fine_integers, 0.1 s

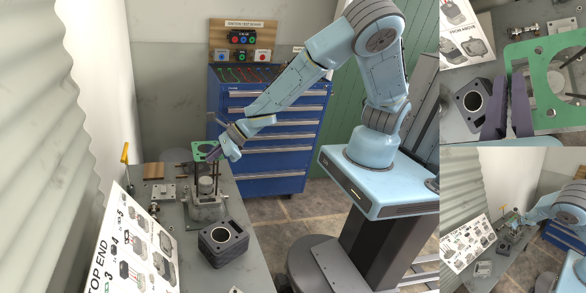R 633 14 264, 73 0 -68, -1 -100 -1, 6. Camera 746 663 691, -18 -84 -51, -98 18 5
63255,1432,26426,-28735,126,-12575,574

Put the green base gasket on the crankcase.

63253,1548,25830,-28800,74,-12597,0
